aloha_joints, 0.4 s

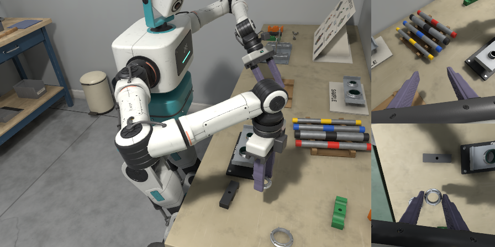R joints 93 68 -81 98 -87 101 -129, 449 -386 978, 0 0 -100, 34 94 0, 45. L joints 103 52 -101 130 -111 59 51, 461 98 978, 48 -35 -80, -58 -81 0, 70. Torso joints 342. Base. Camera 454 -966 1584, -27 77 -58, 96 26 -10
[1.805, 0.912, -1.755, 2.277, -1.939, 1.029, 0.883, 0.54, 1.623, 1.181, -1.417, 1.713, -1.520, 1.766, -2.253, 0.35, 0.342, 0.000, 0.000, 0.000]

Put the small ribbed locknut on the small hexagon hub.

[1.805, 0.913, -1.755, 2.277, -1.939, 1.028, 0.882, 0.54, 1.615, 1.161, -1.411, 1.766, -1.512, 1.762, -2.284, 0.27, 0.342, 0.000, 0.000, 0.001]
